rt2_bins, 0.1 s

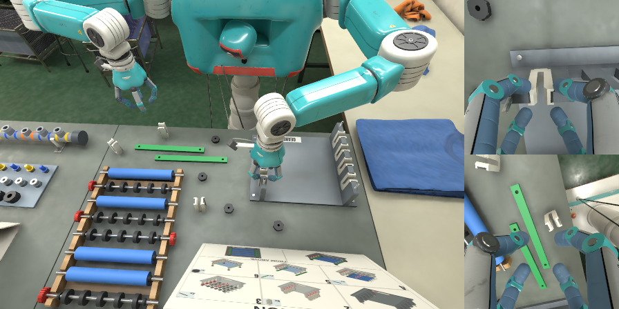R 341 -287 943, 0 0 -100, -48 88 0, 41, tips 0 -27 123, 27 0 123, 0 27 123, -27 0 123. L 493 88 859, 1 -1 -100, -72 -69 -1, 36, tips 0 25 123, 24 0 123, 0 -24 123, -23 0 123. Base. Camera 823 50 1417, -56 -8 -83, -11 99 -3

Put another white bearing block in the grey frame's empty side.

0 124 132 116 128 129 153 172 128 128 128 128 128 128 128 128 128 128 128 128 122 141 139 128 128 130 176 128 128 128 130 128 128 128 127 128 128 128 128 128 128 128
